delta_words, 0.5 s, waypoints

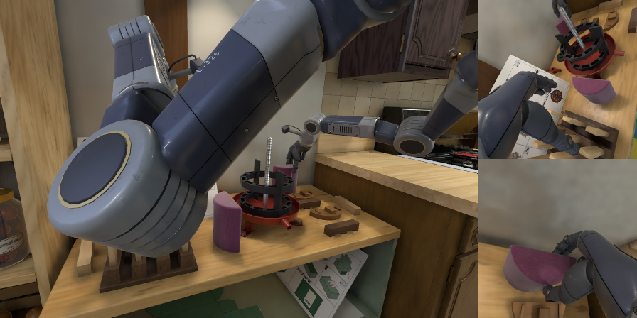R 243 262 965, -10 99 0, -6 0 100, 54, tips 14 14 124, 24 79 125, 6 86 125, -10 40 64, -21 39 58. L -112 113 511, 0 100 0, -38 0 -92, 96, tips 15 12 123, 21 -106 124, 4 -106 125, -13 -107 122, -28 -104 102. Base. Camera 383, 1 23 97, 100 -4 0

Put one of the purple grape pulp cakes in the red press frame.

R left 4 up 62 near 13 ccw 5 close 17t504537490i498479496m499480496r500500495l500500496 L right 0 B500500500
